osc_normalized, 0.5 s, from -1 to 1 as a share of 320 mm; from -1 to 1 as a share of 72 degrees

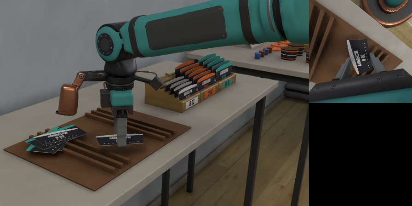R 499 -63 47, 0 1 -100, -67 74 1, 55. Camera 16 602 430, 48 -81 -34, -86 -51 2

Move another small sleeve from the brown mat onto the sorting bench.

[-0.110, -0.336, 0.001, -0.002, -0.001, -0.613, 0.14]
